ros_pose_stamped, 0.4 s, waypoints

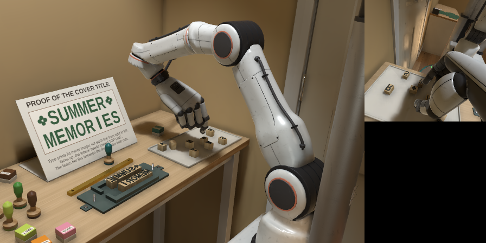R 534 -215 75, -2 -36 -93, -100 2 2, 28, tips 21 32 176, 22 101 178, 9 62 105, -14 57 94, -30 55 84. Base. Camera -209 731 571, 60 -71 -37, -75 -66 5
pose: {position: {x: 0.5337, y: -0.2155, z: 0.0750}, orientation: {x: 0.689, y: -0.701, z: 0.123, w: 0.137}}
gripper: {position: 0.0284}
thumb: {thumb_x: 0.0210, thumb_y: 0.0318, thumb_z: 0.1763}
index: {index_x: 0.0217, index_y: 0.1008, index_z: 0.1784}
middle: {middle_x: 0.0091, middle_y: 0.0621, middle_z: 0.1053}
ring: {ring_x: -0.0137, ring_y: 0.0569, ring_z: 0.0941}
little: {little_x: -0.0300, little_y: 0.0553, little_z: 0.0842}
base: {forward: 0.0000, left: 0.0000, turn_left: 0.000}

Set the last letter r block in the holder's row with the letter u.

pose: {position: {x: 0.5405, y: -0.3162, z: 0.0622}, orientation: {x: 0.684, y: -0.712, z: 0.095, w: 0.126}}
gripper: {position: 0.0275}
thumb: {thumb_x: 0.0213, thumb_y: 0.0321, thumb_z: 0.1771}
index: {index_x: 0.0215, index_y: 0.1006, index_z: 0.1784}
middle: {middle_x: 0.0091, middle_y: 0.0623, middle_z: 0.1055}
ring: {ring_x: -0.0137, ring_y: 0.0578, ring_z: 0.0933}
little: {little_x: -0.0296, little_y: 0.0553, little_z: 0.0842}
base: {forward: -0.0001, left: 0.0001, turn_left: 0.000}
